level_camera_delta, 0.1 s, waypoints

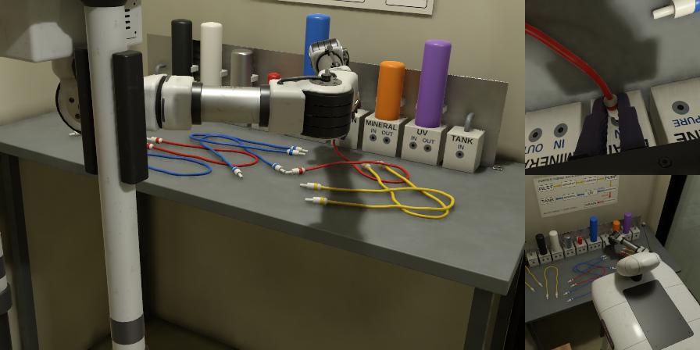R 199 430 1422, 24 88 40, -87 1 50, 12. Base. Camera 479, 1 36 93, 100 -4 0

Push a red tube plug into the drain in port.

R503500504500500500488 B500500500
